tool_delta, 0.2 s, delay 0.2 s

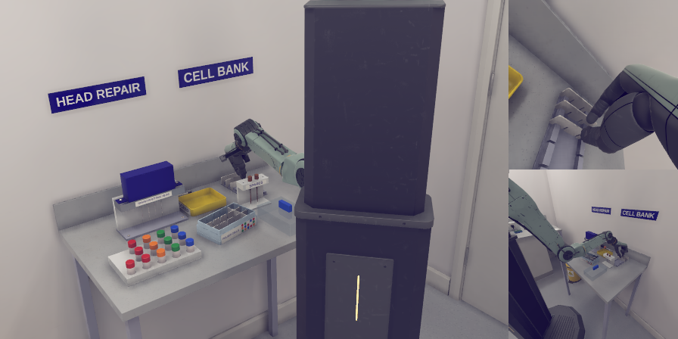R -75 762 1728, 17 95 25, -45 -15 88, 0, tips 20 42 149, 21 70 150, 8 52 90, -13 48 79. Base. Camera 821, -1 40 92, 100 4 0

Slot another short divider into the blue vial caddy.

R502497504500500499501t500500500i500500500m500500500r500501500 B500500500
